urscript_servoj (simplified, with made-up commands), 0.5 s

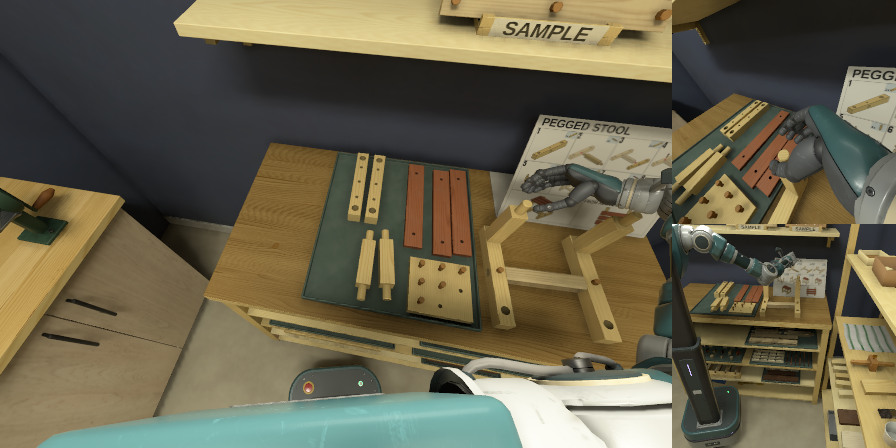R joints 4 56 20 64 108 -82 -22, 456 -483 1087, 0 75 -66, 100 5 6, 42, tips 15 18 124, 21 76 126, 4 76 126, -12 76 121, -27 78 109. Torso joints 878. Base. Head -4 59. Camera 120 -12 1584, 51 -3 -86, -7 -100 0
servoj([0.0654, 0.9769, 0.3570, 1.1084, 1.8858, -1.4377, -0.3914])
rq_move(142)
set_thumb([0.015, 0.018, 0.124])
set_index([0.021, 0.076, 0.126])
set_middle([0.004, 0.076, 0.126])
set_ring([-0.012, 0.076, 0.121])
set_little([-0.027, 0.078, 0.109])
set_torso([0.878])
set_base([0.000, 0.000, 0.0000])
set_head([-0.0714, 1.0289])

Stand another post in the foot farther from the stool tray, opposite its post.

servoj([0.2333, 0.9471, 0.1263, 1.2238, 1.8607, -1.5571, -0.4894])
rq_move(143)
set_base([0.000, 0.000, -0.0001])
